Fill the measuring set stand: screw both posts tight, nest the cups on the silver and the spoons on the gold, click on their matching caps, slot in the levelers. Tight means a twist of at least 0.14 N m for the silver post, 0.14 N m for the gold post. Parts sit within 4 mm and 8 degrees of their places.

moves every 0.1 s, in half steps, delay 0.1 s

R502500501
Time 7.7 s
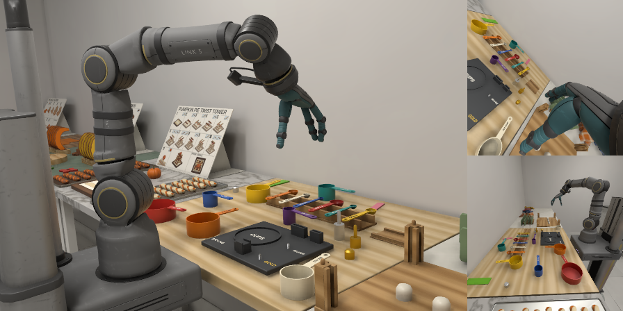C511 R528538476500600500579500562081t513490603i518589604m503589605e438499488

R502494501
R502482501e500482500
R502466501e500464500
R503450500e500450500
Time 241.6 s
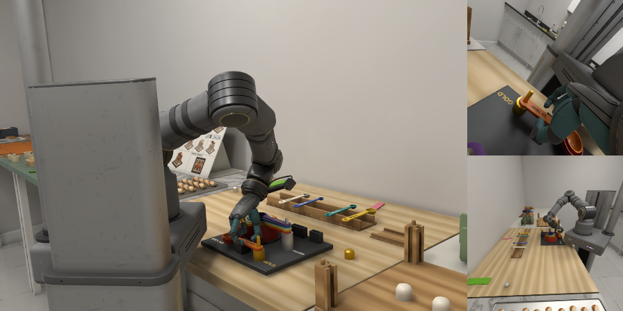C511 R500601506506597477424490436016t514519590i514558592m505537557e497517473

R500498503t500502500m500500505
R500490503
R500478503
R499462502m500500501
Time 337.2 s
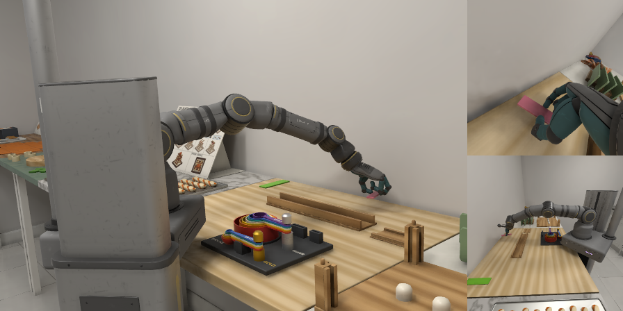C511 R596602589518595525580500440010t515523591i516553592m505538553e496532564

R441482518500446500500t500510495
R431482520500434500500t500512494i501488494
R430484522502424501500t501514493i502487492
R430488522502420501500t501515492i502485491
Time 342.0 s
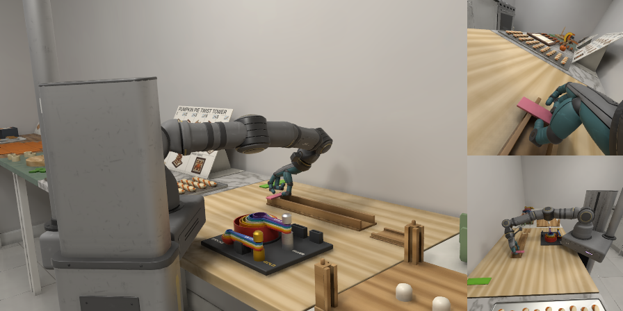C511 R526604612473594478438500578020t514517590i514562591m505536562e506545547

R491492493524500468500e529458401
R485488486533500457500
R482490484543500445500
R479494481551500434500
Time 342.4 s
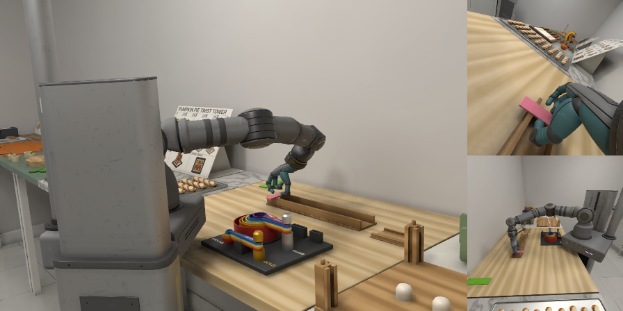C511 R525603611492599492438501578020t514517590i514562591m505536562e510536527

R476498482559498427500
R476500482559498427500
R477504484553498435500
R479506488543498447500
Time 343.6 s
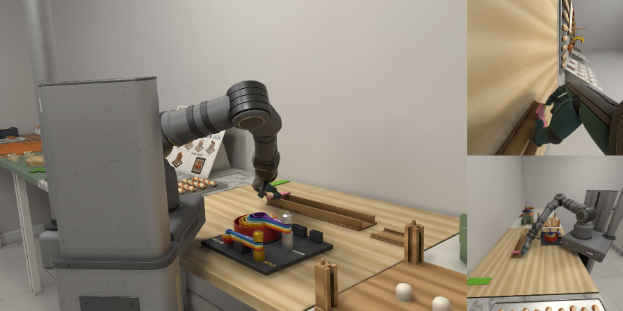C511 R521604609549576543434500575020t514517590i514562591m505536562e506529503

R500506503
hold
hold
Rt500503500i500497500
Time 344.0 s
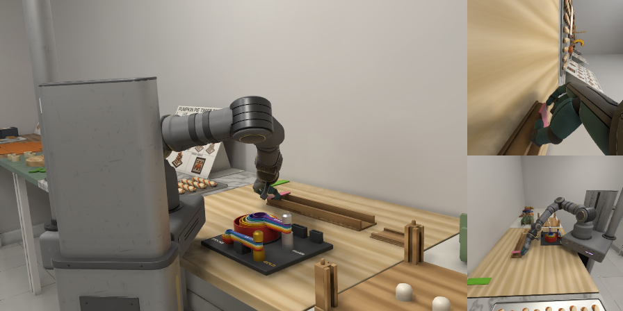C511 R522605609549576543434500575020t514517590i514562591m505536562e506530503

Rt500505500i500495500
hold
Ri500495500
Rt500502500i500495500
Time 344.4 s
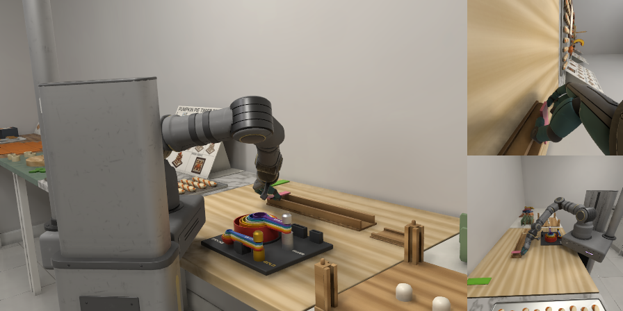C511 R522605609549576543434500575013t514521590i514557591m505536562e506530503

hold
Rt500502500i500495500
Rt500500499i500498499
Rt501504498i501496498m500500498
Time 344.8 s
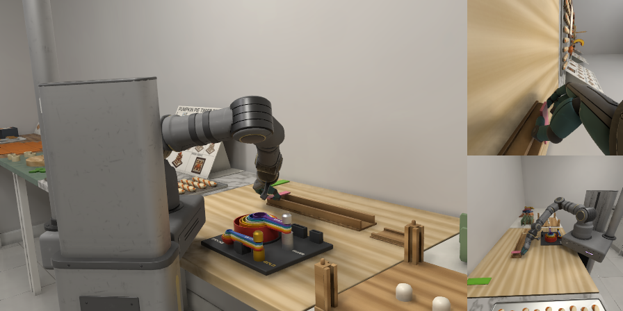C511 R521605609549576543434500575011t514522591i515554592m505536562e506530503

Rt501507497i501494496m500500497
hold
Rt500508497i501492497m500500497
hold
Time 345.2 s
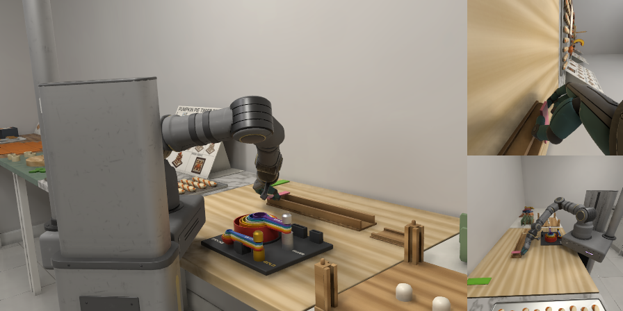C511 R522605609549576543434500575009t515523590i515554591m505536559e506530503

Rm500500497
hold
hold
R500494500t501507497m500500498
R500488500
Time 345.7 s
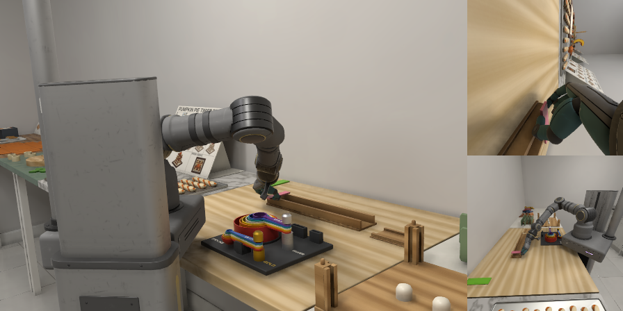C511 R521605609549576543434500575009t514523590i515554592m505536556e506530502

R500480500
R499474502m500501498
R500468503
R500468503
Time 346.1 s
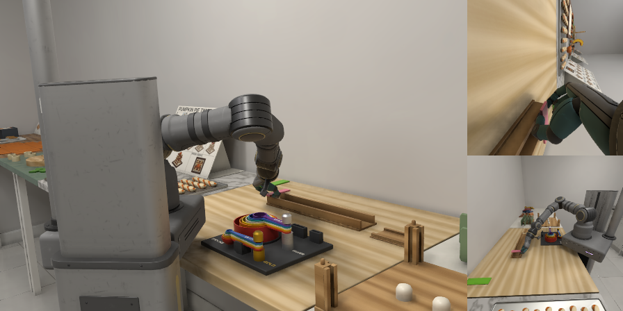C511 R521601609549576543434500575009t515523590i515554592m505537554e505528501

R500476503
hold
hold
hold
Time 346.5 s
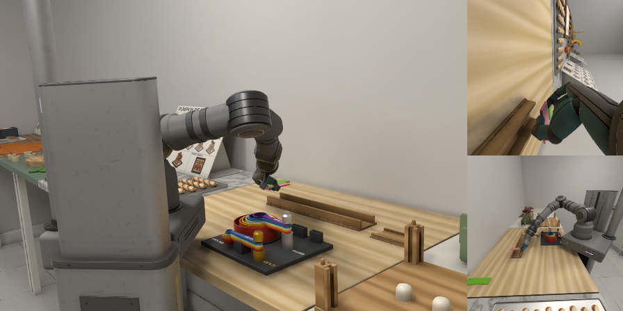C511 R521597609549576543434500575010t515523590i515554592m505537553e505527501

R500484500
R500464500
R500446500
R499436502
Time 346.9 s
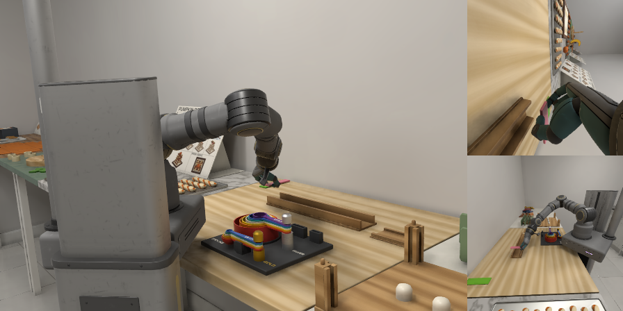C511 R522592609549576543434500575010t515523591i515554592m505537553e504525499

R499442502
R500454503
R500474503
R500488503
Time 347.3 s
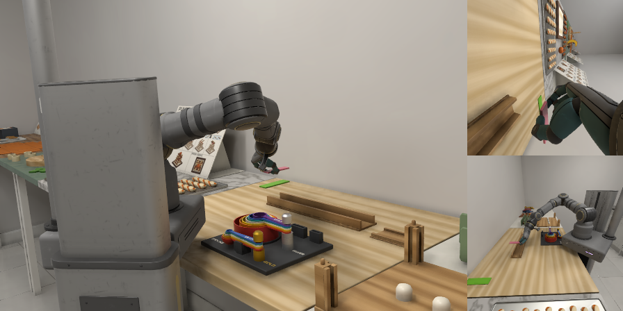C511 R521583609549576543434500575010t515523591i515554592m505537553e502522498

hold
hold
hold
B495500498
B487500496
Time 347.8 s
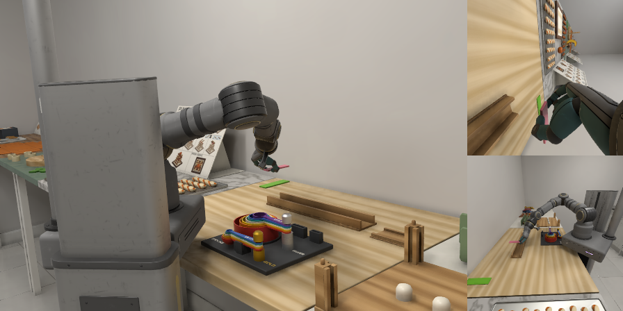C511 R522583608549576543434500575010t515523591i515554592m505537553e502522497

B477500493
B468500489
B459501486
B452501484
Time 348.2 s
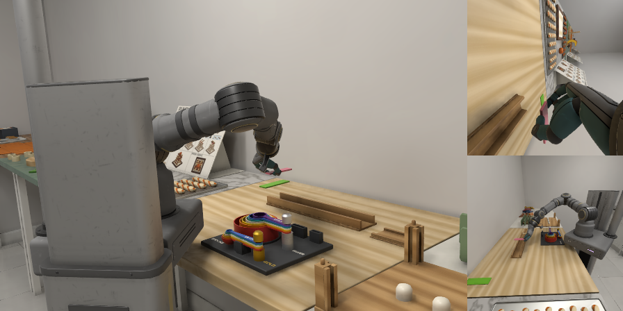C511 R522583593550576542436500577010t515523591i515554592m505537553e499522482

B445501482
B439501480
B435501479
B433502477
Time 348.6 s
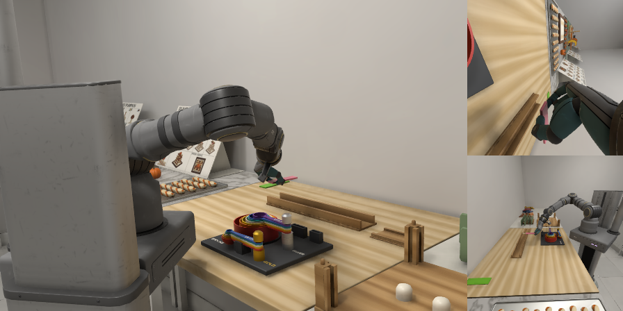C511 R522583563552576539441500581010t515523591i515554592m505537553e493522454

B431502477
B430502477
B431501477
B434501478
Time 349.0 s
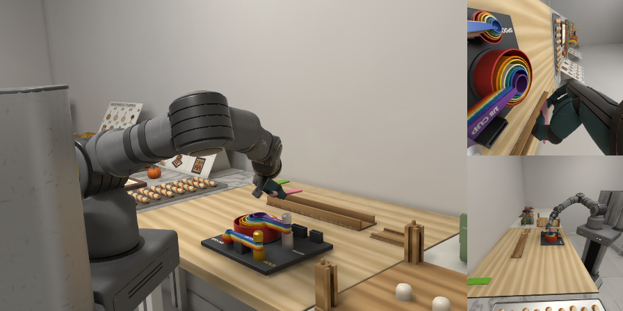C511 R520583528555576535447500584010t515523591i515554592m505537553e483522421

B438501479
B443501481
B450501483
B457501486
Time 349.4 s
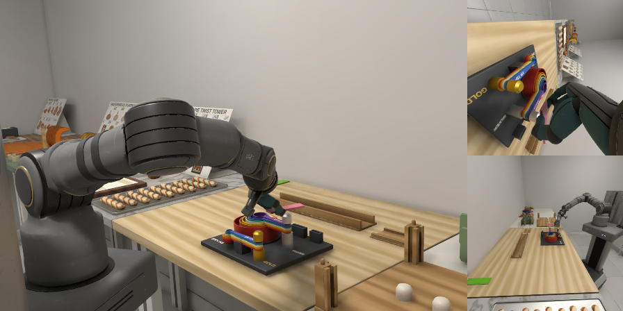C511 R516583499557576532451500587010t515523591i515554592m505537553e473522395

R502500504498500499500 B465501488
R500500503 B473500491
B483500495
hold
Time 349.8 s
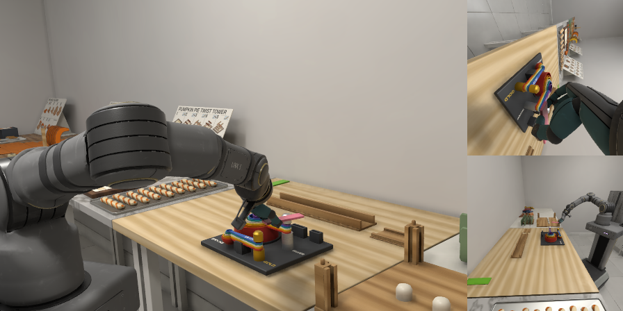C511 R514583485558576530454500589010t515523591i515554592m505537553e468522382

hold
hold
Rt499507497
hold
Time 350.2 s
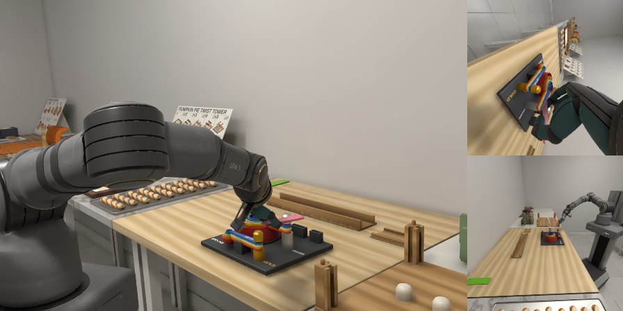C511 R514583485558576530454500589010t515523591i515554592m505537553e468521382

hold
hold
R509496515495518509500
R519492527493536519500
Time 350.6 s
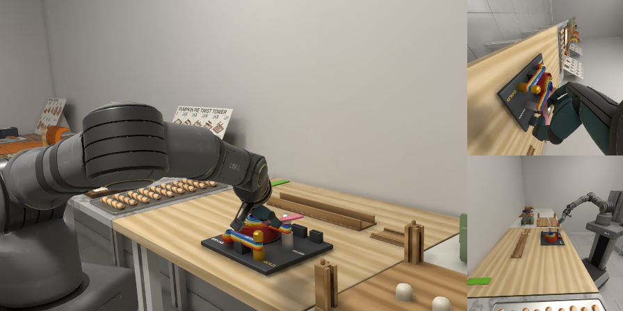C511 R514583485558577528456500590010t514524590i515554592m505537553e468519384

R526486538491554528500
R528486542493564532500
R529484540496570535500
R531484539500572536500
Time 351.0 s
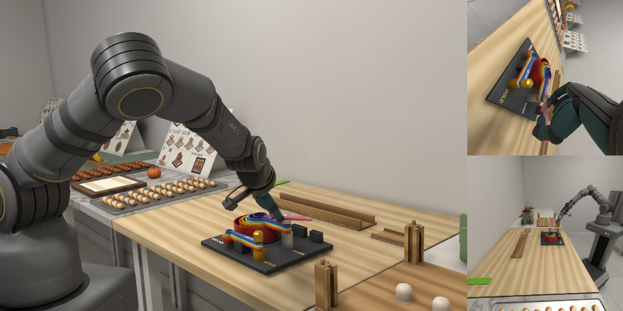C511 R519582491547588504492500600010t513524590i515554592m505537553e466499407

R529484535506570535500
R528488532509570535500
R528490529513570533500
R526494528516570532500
